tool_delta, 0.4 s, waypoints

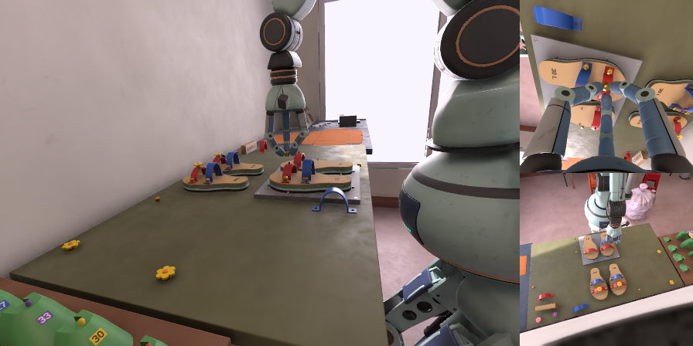R 54 137 625, -1 100 -1, -80 0 60, 13, tips 0 -14 146, 12 7 147, -12 7 147. Base. Camera 254, -2 29 96, 100 8 0

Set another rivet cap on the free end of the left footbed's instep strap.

R417479530500499526496t500502499i498497498m500500500 B500500500
